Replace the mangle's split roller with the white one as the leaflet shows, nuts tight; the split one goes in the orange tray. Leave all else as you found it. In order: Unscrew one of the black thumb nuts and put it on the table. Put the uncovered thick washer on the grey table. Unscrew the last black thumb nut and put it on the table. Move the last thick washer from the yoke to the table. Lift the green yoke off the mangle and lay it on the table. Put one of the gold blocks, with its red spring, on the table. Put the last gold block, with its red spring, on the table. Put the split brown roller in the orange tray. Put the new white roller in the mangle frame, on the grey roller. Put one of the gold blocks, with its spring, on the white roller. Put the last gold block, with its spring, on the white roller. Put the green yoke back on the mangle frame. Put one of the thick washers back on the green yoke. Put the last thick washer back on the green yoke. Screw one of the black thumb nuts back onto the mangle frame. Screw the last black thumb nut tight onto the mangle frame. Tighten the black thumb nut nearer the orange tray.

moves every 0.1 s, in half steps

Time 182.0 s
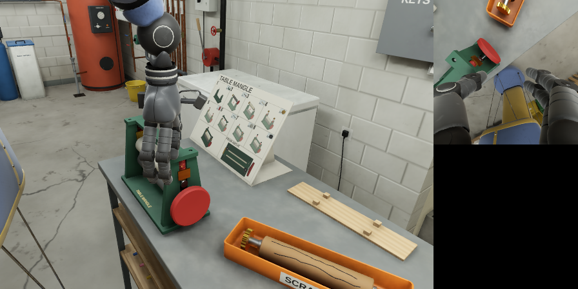C527 R472584391500600500484500401077t500451677i515550678m485550678e471469286

R445498534e507488531
R471498553t500499500e515488551
R498500562t500496500e520494554
R530500553t500493501e520502540
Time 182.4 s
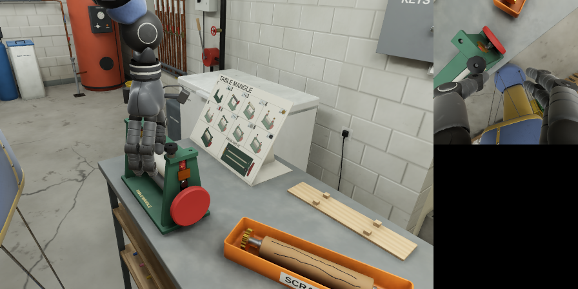C527 R465584400500600500485500401072t500455676i515550678m485550678e473466296

R552500533t500491501e516510518
R564498500t500494500e507514485
R555500470e498518460
R525498449t500503500e488516441
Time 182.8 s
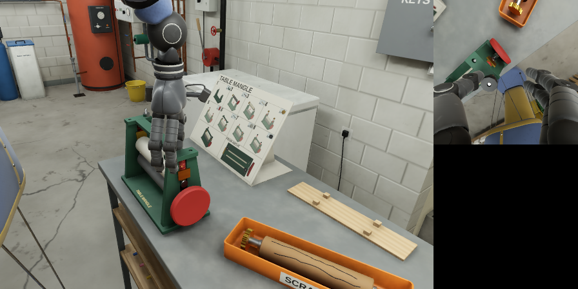C527 R476584401499600500485499401084t500443677i515550678m485550678e475468296

R496496442t500504500e484514437
R465494453t500505500e483508447
R445496473t500506500e487502469
R438498504t500504500e496494500
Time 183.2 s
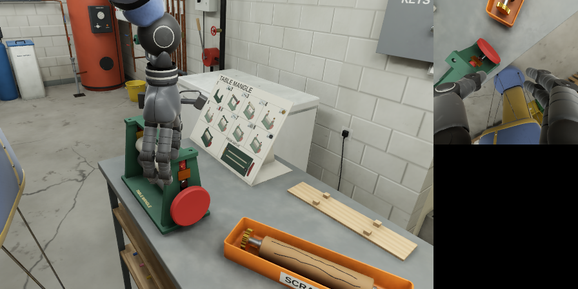C527 R472584391500600500484500401077t500450677i515550678m485550678e471469286

R445498534e507488531
R469500555t500499500e517488553
R498500562e522494554
R529500551t500494500e518502540
